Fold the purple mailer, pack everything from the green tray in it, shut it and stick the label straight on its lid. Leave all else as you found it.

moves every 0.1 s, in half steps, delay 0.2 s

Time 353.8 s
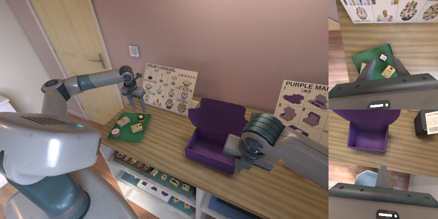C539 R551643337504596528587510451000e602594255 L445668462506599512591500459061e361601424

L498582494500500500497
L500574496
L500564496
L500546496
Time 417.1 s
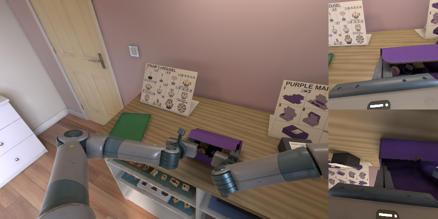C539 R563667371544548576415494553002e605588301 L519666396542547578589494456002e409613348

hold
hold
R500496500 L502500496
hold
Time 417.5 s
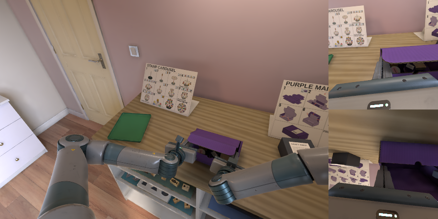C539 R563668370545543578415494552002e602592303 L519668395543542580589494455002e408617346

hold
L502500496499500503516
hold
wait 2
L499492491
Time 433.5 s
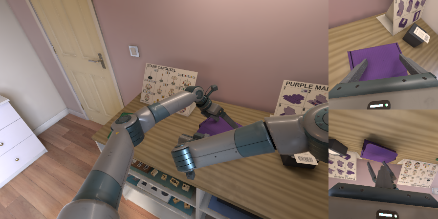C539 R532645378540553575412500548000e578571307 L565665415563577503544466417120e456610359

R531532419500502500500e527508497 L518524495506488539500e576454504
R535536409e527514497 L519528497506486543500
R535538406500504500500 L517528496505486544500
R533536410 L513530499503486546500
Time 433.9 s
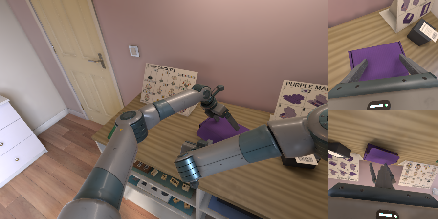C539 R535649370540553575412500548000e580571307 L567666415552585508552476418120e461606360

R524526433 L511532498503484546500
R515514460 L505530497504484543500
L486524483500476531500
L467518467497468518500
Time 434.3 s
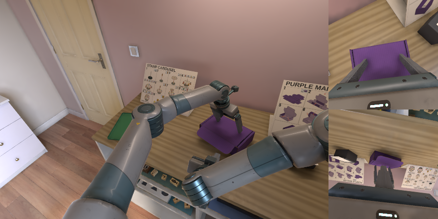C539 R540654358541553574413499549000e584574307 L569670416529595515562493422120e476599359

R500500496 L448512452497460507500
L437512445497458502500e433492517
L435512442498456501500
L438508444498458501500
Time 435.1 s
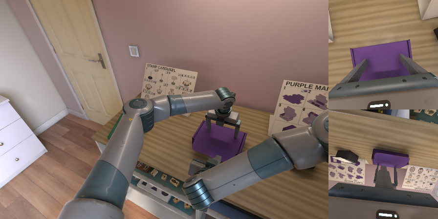C539 R540654357542553574413500549000e584575307 L557671404513597522586500449121e469594360

L508450509
L511454514
L513456520
L515460524
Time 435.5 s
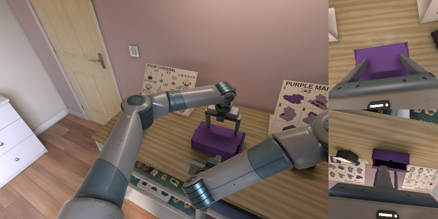C539 R540654357542553574413500549000e584575307 L557664405512597521587500451121e469591360

L510464527
L504466528
L498474523
hold
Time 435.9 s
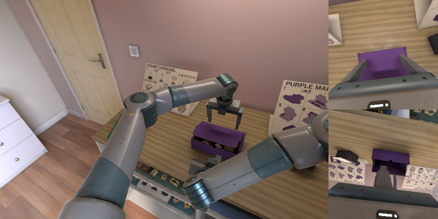C539 R540654357542553574413500549000e584575307 L558658409512597521587500451121e472588360

R501498497 L499492503
hold
hold
hold
hold
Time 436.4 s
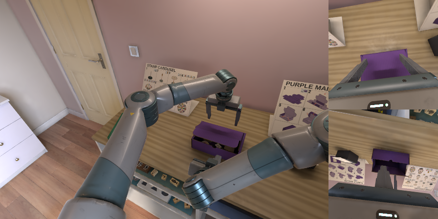C539 R540654357542553574413500549000e584575307 L558656412512597521587500451121e473587360

hold
R500498496 L499498498
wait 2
L508502497498514485500e480512506
L517506496496528472500
L519510497495540458500
R496496505 L522512498496544453500
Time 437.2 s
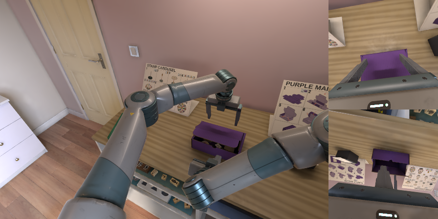C539 R540654357542553574413500549000e584575307 L558656412514597521586499450121e473587360

R483486532 L523512499497546450500
R468476568 L525512498495546448500
R453468594500502500500e457492506 L522512498495546448500
R448464604e448494507 L518516498497544450500
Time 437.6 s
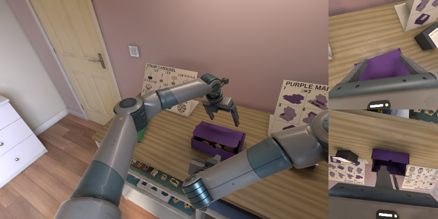C539 R540654357542553574413500549000e583574307 L561658412535593514573482435121e461595361

R460470578e458494505 L513532499497534462500
R477482546 L512548497500522474500
R492490517 L509550492
L504540488
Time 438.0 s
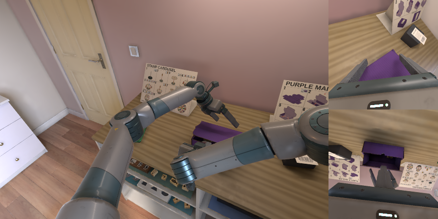C539 R532650373543553573414500550000e576573308 L564661412562578498545462419121e456607360

L498522489
L496510493500500500500
hold
hold
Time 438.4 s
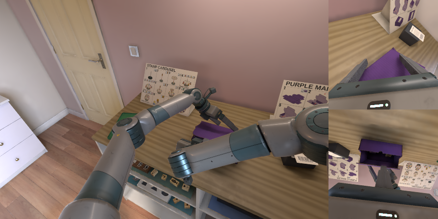C539 R531649375543553573413500550000e575573308 L566668411566575495539460417121e456613358

hold
hold
R506506506
R511512514
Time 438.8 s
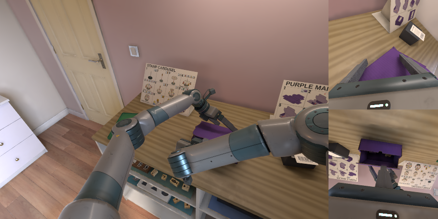C539 R531649375542553574413500550000e575573308 L565668411566575495539459417121e456614358

R517518523
R518520524500498500500
R516520518
R510522512
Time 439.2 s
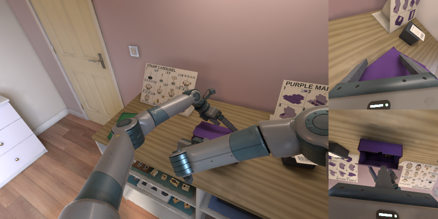C539 R532650377542553574413500550000e576574308 L565668411566575495539459417121e456614358

R506524506
R505528504
R507534507505500497500
R509538511513500494500
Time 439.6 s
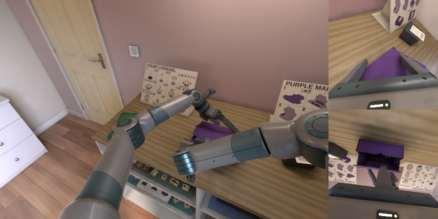C539 R534654380542553574413500549000e576577308 L565668412567574495539460417121e456614358

R511542514518500491500
R515542519521500489500
R519542526525500487500
R522540534525500487500
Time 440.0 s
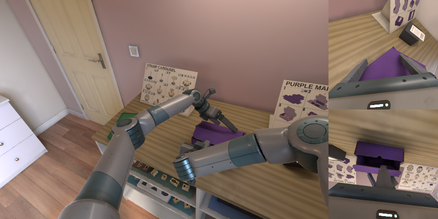C539 R534660381543549576413500549000e575582309 L565668412567574495539460417121e456614358

R524534537e493568500
R525526536510500494500e508558497
R520516528505500497500e512542497
Re506524498
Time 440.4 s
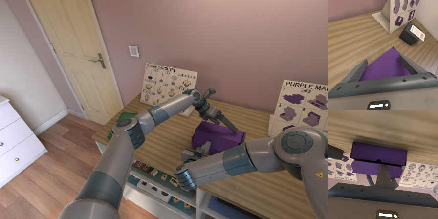C539 R537666386546536581413500549000e571591309 L565668412567574495539460417121e456614358

hold
hold
hold
hold
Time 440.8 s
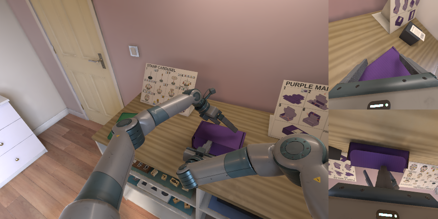C539 R539668389546535582413500549000e572595309 L565668412567574495539460417121e456614358

hold
R497478488506500498500
R490460473511500495500
R480448458516500492500
R474446448519500488500
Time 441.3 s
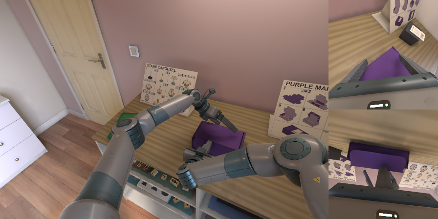C539 R539668389546534582413500549000e572595309 L565668412567574495539460417121e456614358

R468452439525500487500
R467460438526500486500e452504502
R474472452521500489500 Le509496499
hold
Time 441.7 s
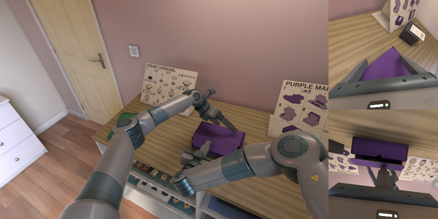C539 R535660382548524585413500549000e569593309 L565668411566575495539460417121e456614358

R496490486
hold
hold
hold
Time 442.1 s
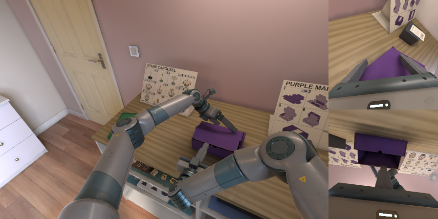C539 R532657377548514586413500549000e564593310 L565668411566575495539459417121e456613358

R510504508500498500500
R516510518
R521510522
R518510521500498500500
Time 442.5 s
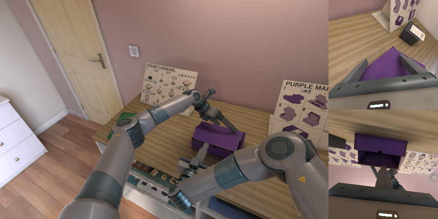C539 R533658377548514587413500549000e564593310 L565668411566575495539459417121e456613358

R515512519
R512520519
R515526519
R516530521
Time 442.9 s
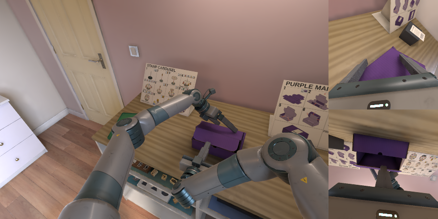C539 R535660380547514587412500548000e566594310 L565668411567574495539459417121e456613358

R517530523
R517528523
R514518517
hold
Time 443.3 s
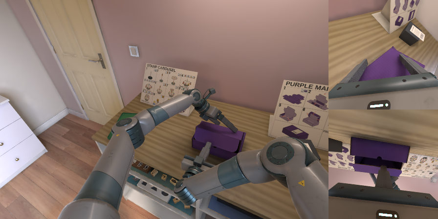C539 R537665384547514587412500548000e566598309 L565668412567574495539459417121e456613358

hold
R503500501
hold
hold
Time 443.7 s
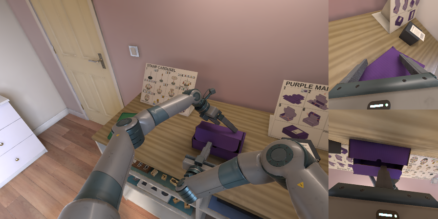C539 R538666386547514587412500548000e566600309 L565668412567574495539460417121e456613358

R508502512
R513504525500502500500
R521504536
R523502540
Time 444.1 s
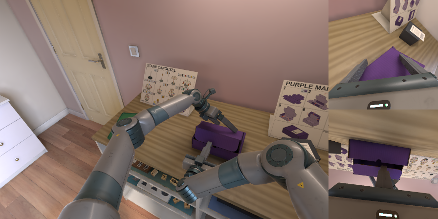C539 R538667387547514587412500548000e566600309 L565668412567574495539460417121e456613358

R519500530 L501506497500498500500
L503510501500496500500
L504516502
L504520502
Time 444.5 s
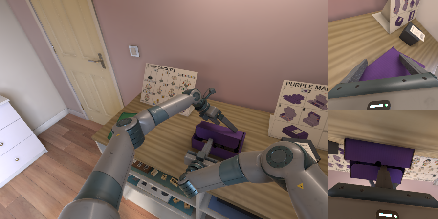C539 R541668392548514587413500549000e567601309 L565668412567574495539459417121e456613358

R503498501 L503522501
R502498496 L503524501499500503500
R501498494 L500522500
R499496491 L500522500
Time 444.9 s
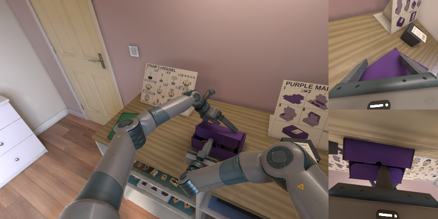C539 R541668392548514587413500548000e567601309 L566669413568574496540459418121e457614358

R499496491 L499522498
R497496492 L501522497
hold
hold
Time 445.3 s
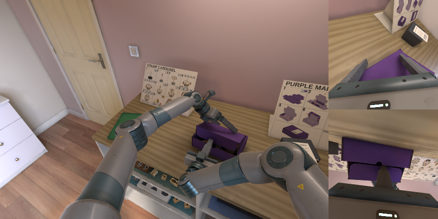C539 R541668391548514587412500548000e567602309 L566672414567574496540459418121e459615358

R503496498
hold
hold
hold
L494498490501504502500
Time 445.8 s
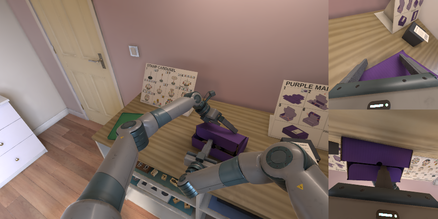C539 R540668391548514587412500548000e567602309 L567673414568574496540459418121e460616358

L489488486501506502500
L485482481500512500500
L483476480500516496500
L482476479497522492500
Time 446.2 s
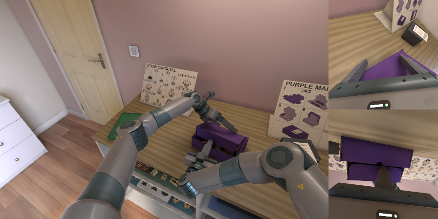C539 R540668391548514587413500548000e567602309 L566672413567574495539459418121e459616358

L480478480498526489503
L480480480497530488500
L480480480497530488500
L479480482495530489500
